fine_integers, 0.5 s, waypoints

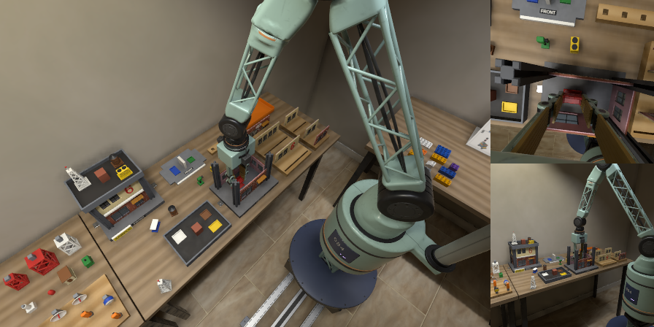R 350 -447 58, 0 0 -100, -98 -19 0, 47. Base. Camera 640 36 930, -33 -49 -80, -83 55 1
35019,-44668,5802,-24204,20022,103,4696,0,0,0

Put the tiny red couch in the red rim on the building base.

34975,-44624,4437,-24250,19953,77,3943,0,-6,1
